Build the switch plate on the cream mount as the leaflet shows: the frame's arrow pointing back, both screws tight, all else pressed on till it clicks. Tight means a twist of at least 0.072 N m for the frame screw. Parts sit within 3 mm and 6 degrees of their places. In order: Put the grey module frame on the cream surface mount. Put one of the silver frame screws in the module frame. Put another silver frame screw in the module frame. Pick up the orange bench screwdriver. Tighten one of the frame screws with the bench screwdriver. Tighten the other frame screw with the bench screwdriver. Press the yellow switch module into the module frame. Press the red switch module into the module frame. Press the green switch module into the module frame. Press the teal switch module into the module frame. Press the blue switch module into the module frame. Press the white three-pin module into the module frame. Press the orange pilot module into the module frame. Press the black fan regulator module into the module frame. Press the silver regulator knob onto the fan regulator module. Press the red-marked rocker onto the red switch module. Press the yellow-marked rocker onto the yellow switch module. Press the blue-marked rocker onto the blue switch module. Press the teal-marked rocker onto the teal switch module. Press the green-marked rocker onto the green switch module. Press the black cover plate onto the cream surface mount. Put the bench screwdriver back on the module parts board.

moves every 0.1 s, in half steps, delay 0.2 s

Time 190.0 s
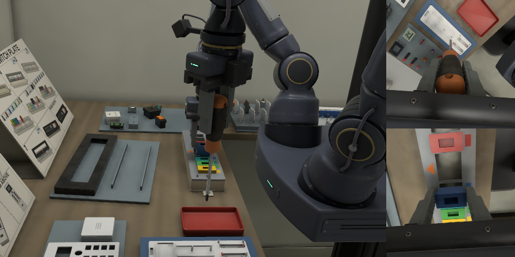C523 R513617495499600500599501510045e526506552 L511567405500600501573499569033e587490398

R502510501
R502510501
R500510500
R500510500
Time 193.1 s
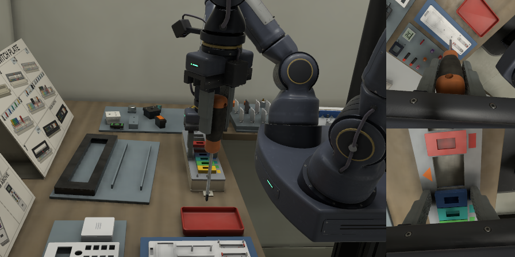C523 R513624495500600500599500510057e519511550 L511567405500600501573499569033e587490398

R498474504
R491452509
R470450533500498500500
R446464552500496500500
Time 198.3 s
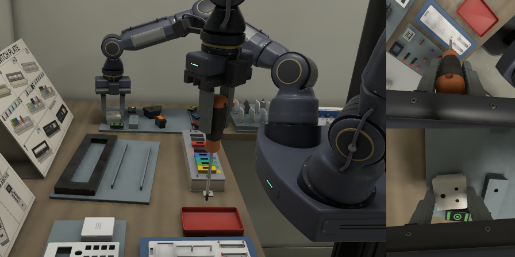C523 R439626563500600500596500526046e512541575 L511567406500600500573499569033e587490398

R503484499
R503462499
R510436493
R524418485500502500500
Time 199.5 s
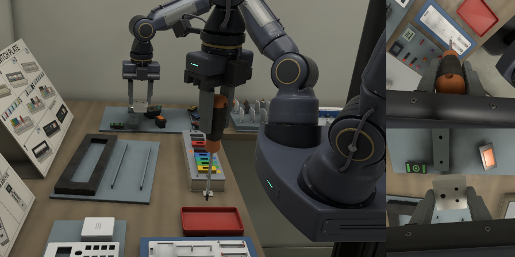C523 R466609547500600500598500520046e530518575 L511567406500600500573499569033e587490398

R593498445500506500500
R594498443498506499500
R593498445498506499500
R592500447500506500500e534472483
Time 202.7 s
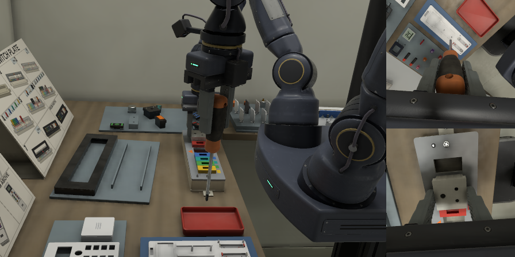C523 R510621521500600500600500510046e538506567 L511567405500600501573499569033e587490398

R502510501
R503510499
R501510498
R501510498
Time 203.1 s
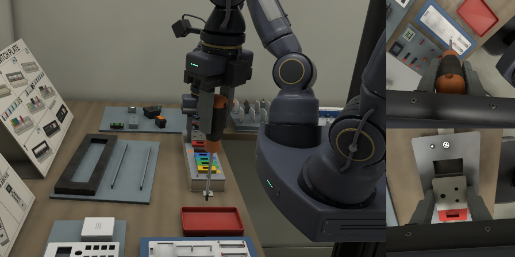C523 R510624521500600500600500510046e536507567 L511567405500600501573499569033e586490398

R501516498
R501520498
R500500500500500500500
hold
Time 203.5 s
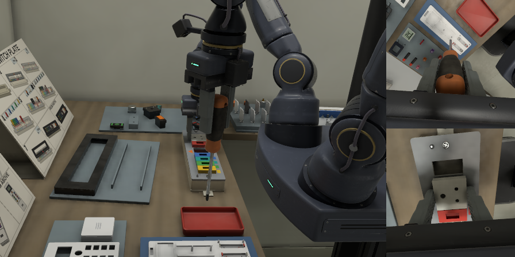C523 R510624521500600500600500510046e535507567 L511567405500600501573500569033e586490398

hold
hold
hold
hold
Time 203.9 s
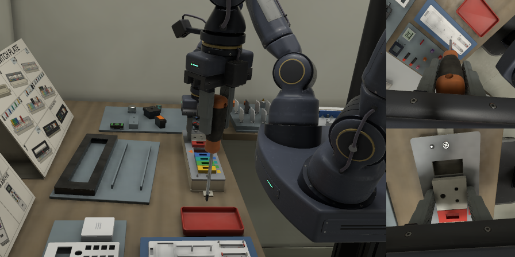C523 R510624521500600501600500510046e535507566 L511567405500600501573499569033e587490398

R501498498
R501496498
hold
hold
R501498498
R501500498498500499514
R501500498498500499511
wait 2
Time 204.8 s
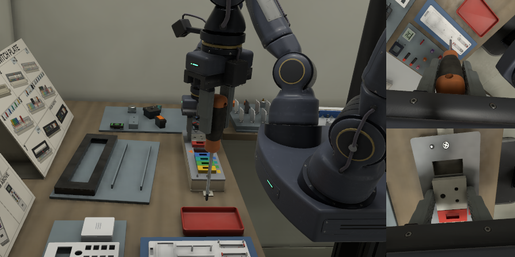C523 R510624521500600500600500510046e535507566 L511567405500600500573499569033e586490398

hold
R502500501500500500500
R502494501
R500474504
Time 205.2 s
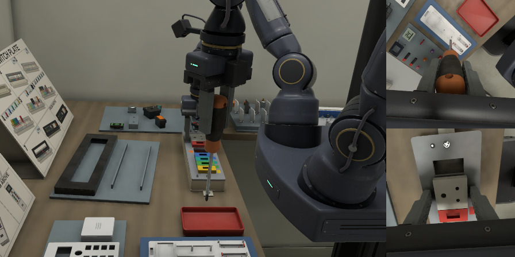C523 R510624521500600500600500510057e535507566 L511567405500600501573499569033e586490398

R494454513500504500500
R476452533500526500500
R458464554500548500500
R450482567500560500500
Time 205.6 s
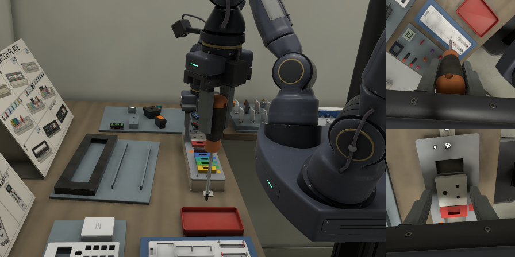C523 R509619522500600500600500509057e540504566 L511567405500600501573499569033e587490398

R446492572500566500500
R447498573500566500500
R447500573500564500500
R446498570502564501500
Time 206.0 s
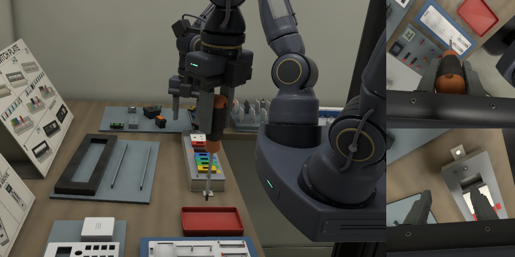C523 R499614535500600500595500468057e546502568 L511567405500600501573499569033e586490398

R446498570502564501500
R451500566501558503500e484518517
R459502556499550502500
R470506543500534500500
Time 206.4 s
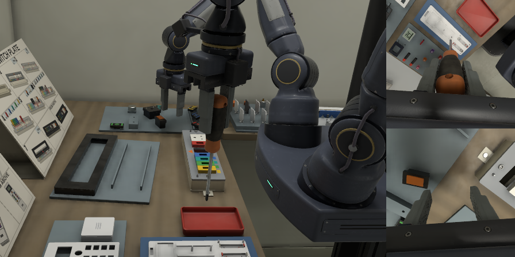C523 R487614550500600500569500427057e543505570 L511567405500600501573499569033e587490398

R479510528502516501500
R489506515502506501500
hold
hold
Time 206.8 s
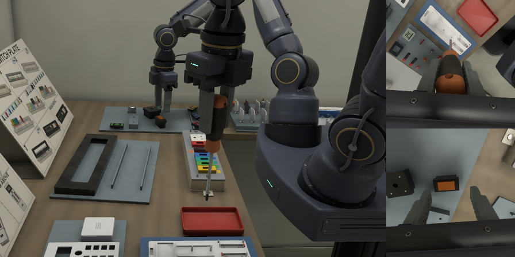C523 R480616560500600500547500412057e540509573 L511567406500600500573499569033e587490398

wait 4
R503498499
hold
hold
R503514499
R502528501
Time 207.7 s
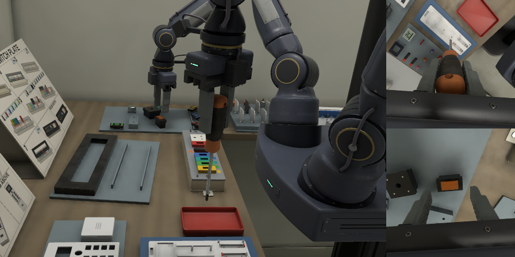C523 R479616561500600500547500412057e540509573 L511567406500600500573499569033e587490398

R500536500
R502536501
R502528501
R503522499
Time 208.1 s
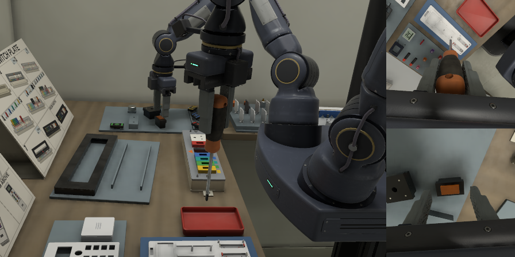C523 R479621561500600500547500412057e537511574 L511567406500600500573499569033e587490398

R501510498
hold
R502498501
hold
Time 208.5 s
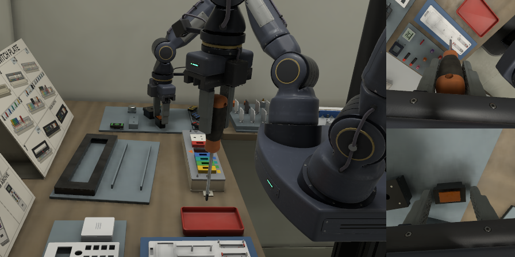C523 R479626561500600500547500412057e535514575 L511567406500600500573499569033e587490398

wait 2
R503498499500500500460
R503498499500500500460
R503498499500500500460
R503500499500500500460
R502500501500500500490
R500500500500500500490
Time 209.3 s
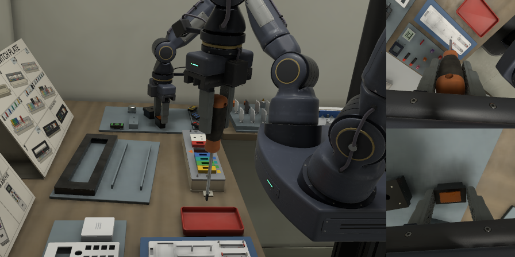C523 R479626561500600500547500412045e535514575 L511567406500600500573499569033e587490398

R500500500500500500490
hold
R503486499
R503462499
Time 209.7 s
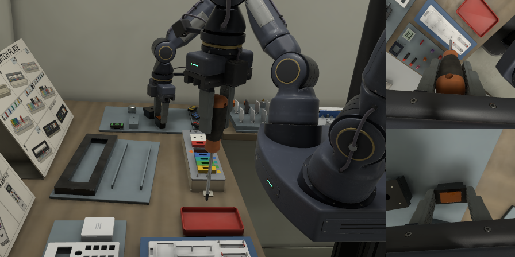C523 R479626561500600500547500412045e534514575 L511567406500600500573499569033e587490398

R508436493499488502500
R518420484500470500500
R535428465500452500500
R552456449500440500500
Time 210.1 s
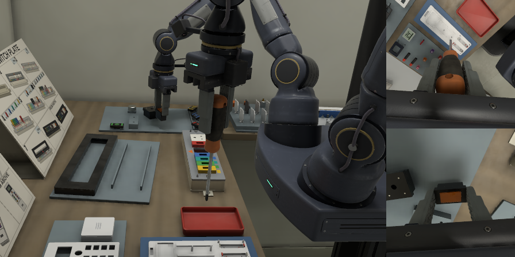C523 R480617560499600500552500415045e539510573 L511567406500600500573499569033e587490398

R564482437500434500500
R568492432500430500500
R568498432500432500500e528484491
R568500432500432500500
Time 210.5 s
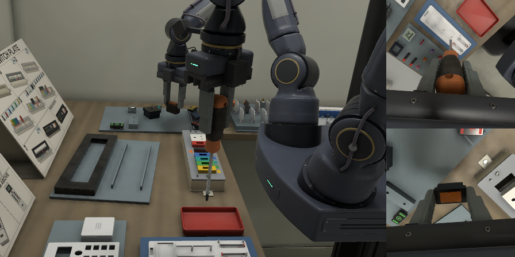C523 R491609549499600500584501446045e549502569 L511567405500600500573499569033e587490398

R566504437500436500500
R556512444498444499500
R541522457498456499500
R524532476500474500500
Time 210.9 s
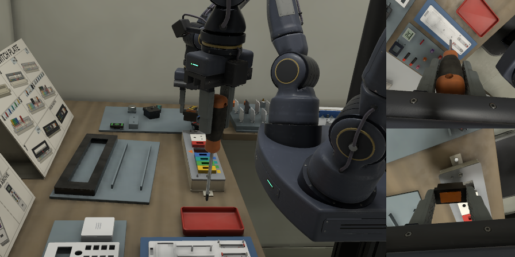C523 R505609535499600500600501492045e554498566 L511567405500600500573499569033e586490398

R511528490500490500500
hold
R503502499500500500500
hold
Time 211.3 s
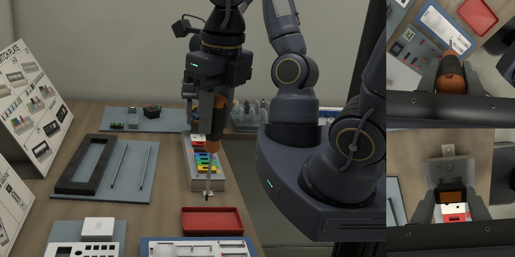C523 R509615530499600500600501509045e550500567 L511567405500600500573499569033e586490398

hold
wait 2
R501498503
hold
hold
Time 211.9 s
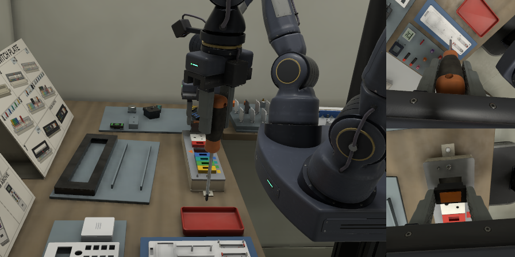C523 R509615530500600500600500509045e549501567 L511567405500600501573499569033e586490398

hold
R503502499
R502506501
R502510501500498500500
R502510501
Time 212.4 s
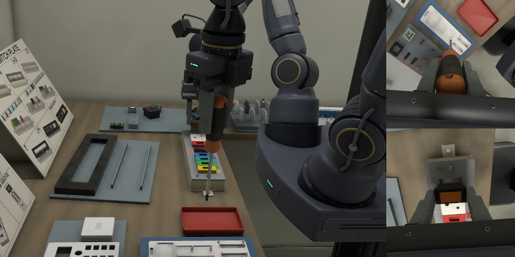C523 R509615530499600500600501509045e549501567 L511567405500600501573499569033e586490398

R503510499500498500500
R503510499
R502510501
R500510500
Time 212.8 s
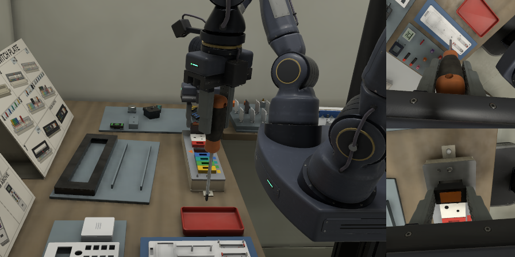C523 R509618530500600500599500510045e547502568 L511567405500600500573499569033e586490398

R500510500
R501510498
R503510499
R503512499
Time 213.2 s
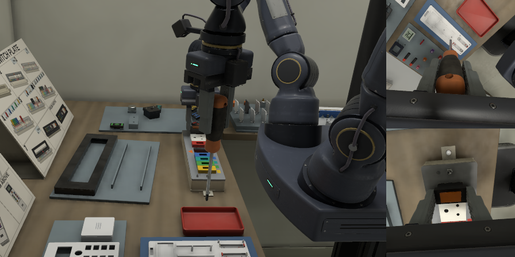C523 R509620531500600500599500511045e545503569 L511567406500600500573499569033e586490398

R501514498
R501514498
R502512496
R502516496
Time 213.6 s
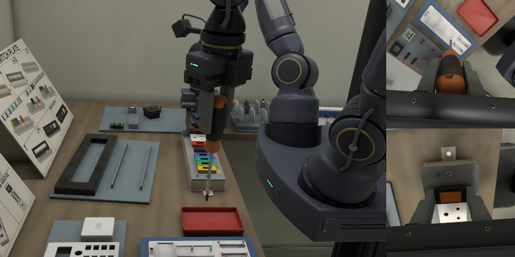C523 R509623531500600500599500511045e543505569 L511567405500600501573499569033e586490398

R503518499
R501520498
R501520498
R502500501500500500500
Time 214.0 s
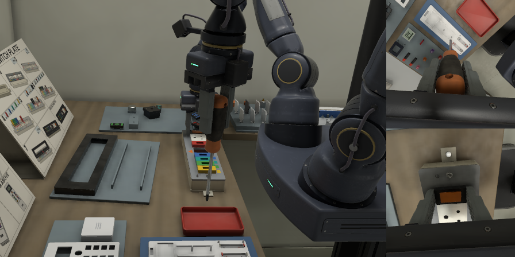C523 R509624531500600501599500511045e541506569 L511567405500600500573499569033e586490398

R503498499
hold
hold
hold
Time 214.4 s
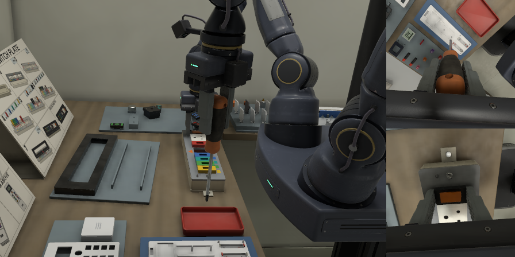C523 R509624531500600500599500511045e541505569 L511567405500600500573499569033e586490398

hold
hold
R502496496
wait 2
R501498498
R503500499497500501514
R503500499497500501512
hold
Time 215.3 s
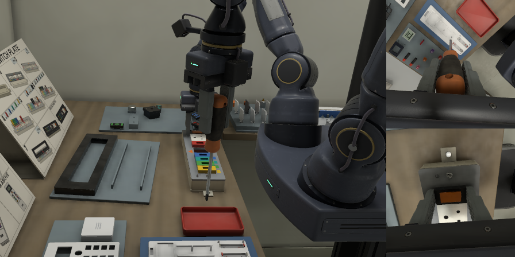C523 R509624531500600501599500510045e541505569 L511567406500600500573499569033e587490398

hold
hold
hold
R500496500
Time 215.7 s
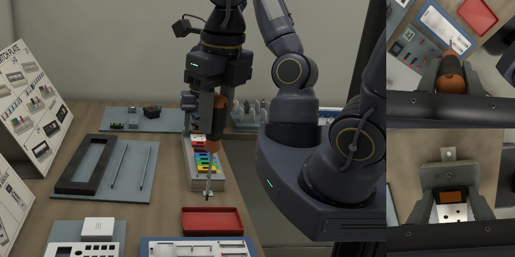C523 R509624531499600500599501510057e541505569 L511567405500600501573499569033e587490398

R498474504
R493452510500504500500
R486452522500526500500
R478468534500548500500
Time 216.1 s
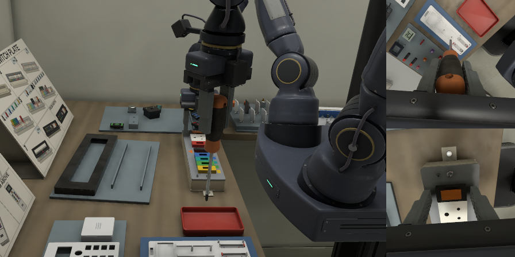C523 R509621531499600500599501510057e543504569 L511567405500600500573499569033e587490398

R471482540500562500500
R470492541500566500500
R470496541500568500500
R470498541500566500500
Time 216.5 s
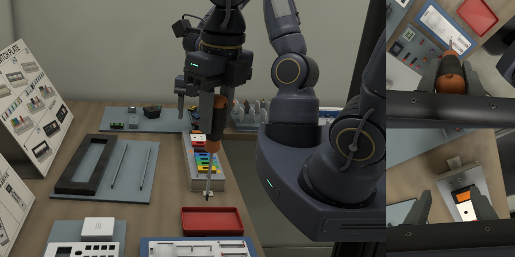C523 R503615538499600500597501474057e550500567 L511567405500600501573499569033e586490398

R470500541500566500500
R470500541500566500500
R470498543500566500500
R470498541500566500500e487510509
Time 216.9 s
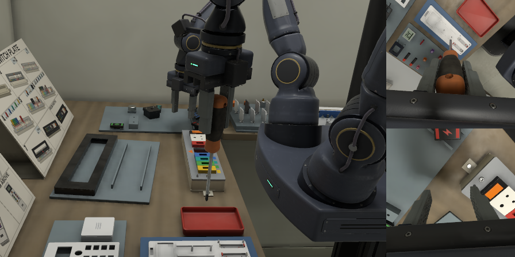C523 R497615547500600500573500432057e549501568 L511567405500600501573499569033e586490398

R470498541500566500500e487512509
R470500541500564500500
R470498541502566501500
R471498540502566501500
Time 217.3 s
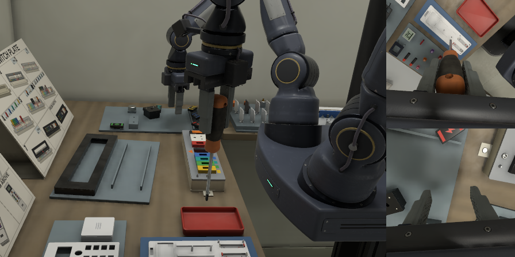C523 R490614556500600500531500405057e547503569 L511567406500600500573499569033e587490398

R470498541500566500500
R470498541500564500500
R470500541500564500500
R470500541500568500500
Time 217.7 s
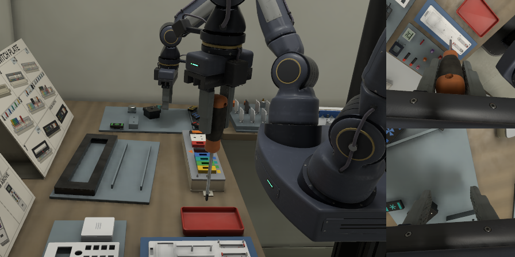C523 R483614565500600500483500401057e543505570 L511567406500600500573499569033e587490398

R470498541500566500500
R470498541502564501500
R473500536502558501500e481516507
R477502531499550502500
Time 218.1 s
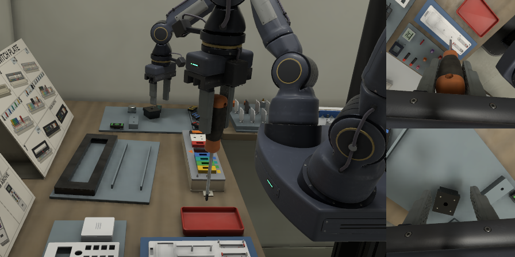C523 R476614574500600500439500421057e539507570 L511567406500600500573499569033e587490398

R481506529499532502500
R485510524500514500500
R492506514
hold
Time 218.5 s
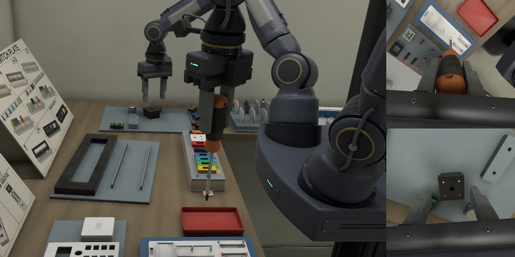C523 R471616581500600500417500444057e535511571 L511567406500600500573499569033e587490398

R501498498502500501500
hold
hold
R502512501
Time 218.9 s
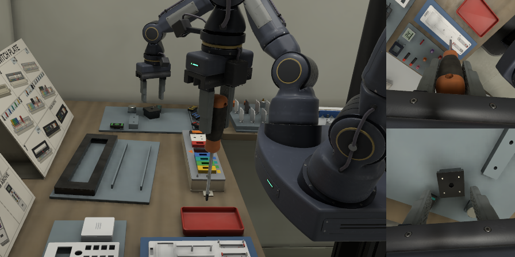C523 R470616582500600500417500445057e533512572 L511567406500600500573499569033e587490398

R502528501
R503536499
R501534498
R501528498
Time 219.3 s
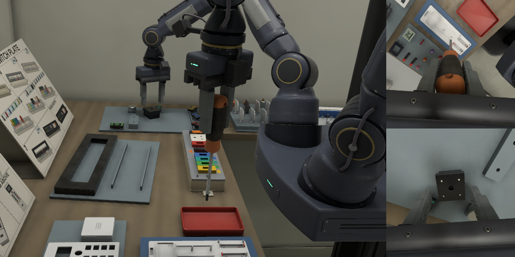C523 R470621582500600500417500444057e532514572 L511567406500600500573499569033e587490398

R500520500
R503510499
hold
hold
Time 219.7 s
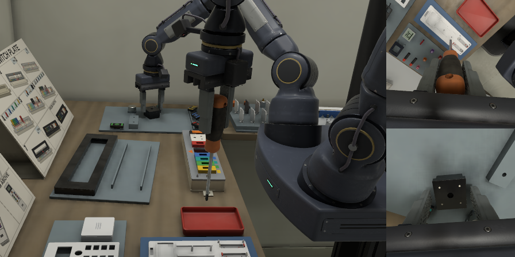C523 R470626582500600500417500444057e529517573 L511567406500600500573499569033e587490398

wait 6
R503498499499500502460
R503498499500500500460
R503498499500500500460
R501498498500500500460
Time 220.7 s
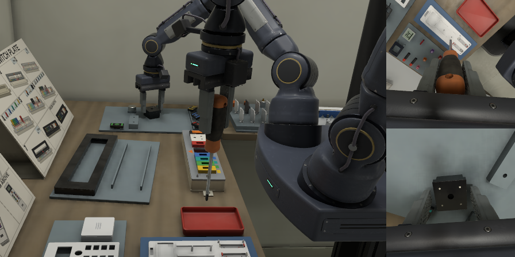C523 R470626582500600500417500444057e529517573 L511567406500600500573499569033e587490398

R501498498500500500490
R501498498500500500490
R502498501500500500490
hold
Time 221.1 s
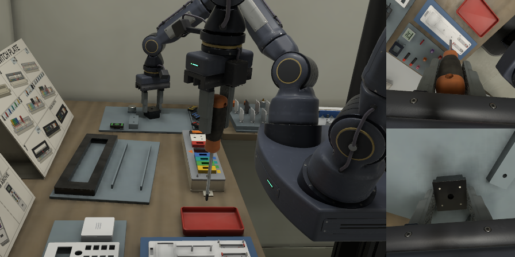C523 R470626582500600500417500444046e529517573 L511567406500600500573499569033e587490398

R503486499
R503464499
R506438492500502500500
R512418479500506500500
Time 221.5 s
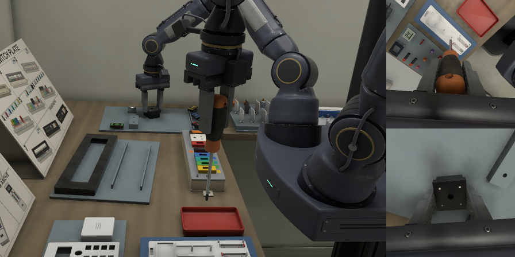C523 R470625582500600500417500444046e530516573 L511567406500600500573499569033e587490398

R525424454500510500500
R538452430500514500500
R547480416500516500500
R549494410500516500500
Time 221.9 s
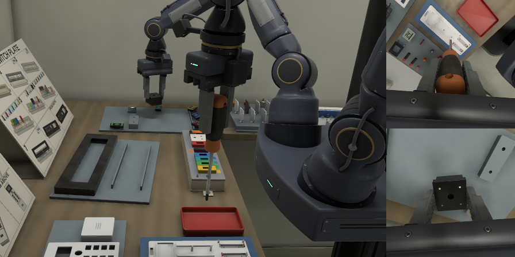C523 R473611577500600500415500448046e537508569 L511567406500600500573499569033e587490398

R549498410500516500500
R551498407498516499500e522478479
R550498408498516499500e521482483
R550498408500516500500
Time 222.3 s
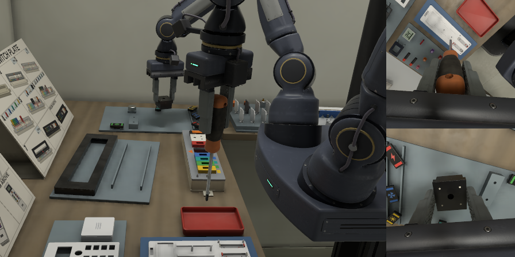C523 R482609559500600501409500459046e543500562 L511567406500600500573499569033e587490398

R550498408500516500500
R550498408498516499500
R551498407498516499500
R549500410500516500500
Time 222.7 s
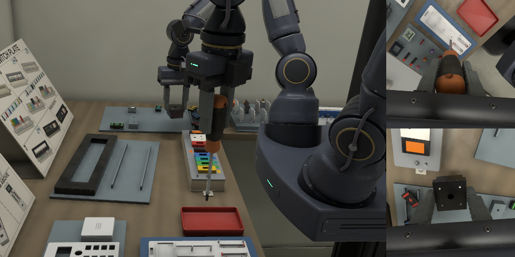C523 R493609539500600501405500470046e547496557 L511567405500600500573499569033e586490398

R549500410500516500500
R551500411498516499500
R549504415498514499500
R540512426498512499500
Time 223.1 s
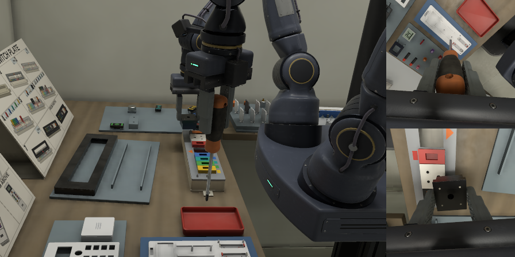C523 R503609519500600501402500481046e547494552 L511567405500600500573499569033e586490398

R530522443500510500500
R518530471
R509528489e472512489
Re484508502
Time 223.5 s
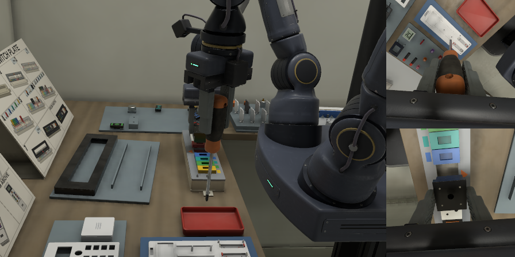C523 R511611503500600501400500490046e542494545 L511567405500600500573499569033e586490398

hold
hold
hold
hold
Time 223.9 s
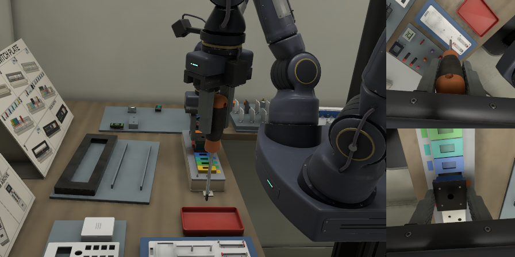C523 R512615502500600500400500491046e538495543 L511567405500600501573499569033e587490398

hold
hold
R499500502
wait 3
R502500501
R504506500
R504510500
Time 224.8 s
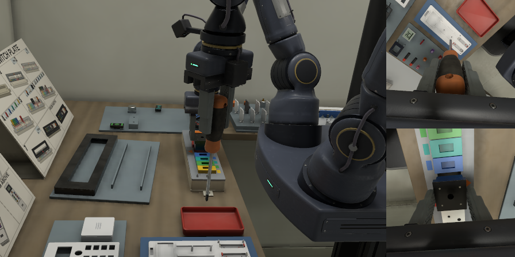C523 R512615502500600500400500491046e538496543 L511567405500600501573499569033e586490398

R502510501
R502510501498498499500
R503510499
R502510501
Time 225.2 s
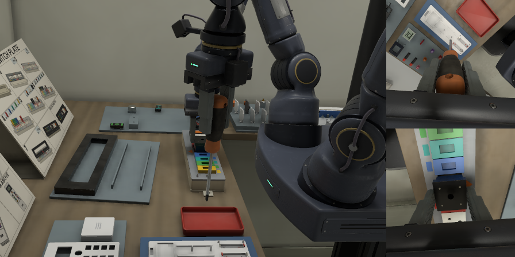C523 R512617502500600500400500491046e536496543 L511567405500600501573499569033e586490398

R500510500
R502510501
R503510499
R503510499
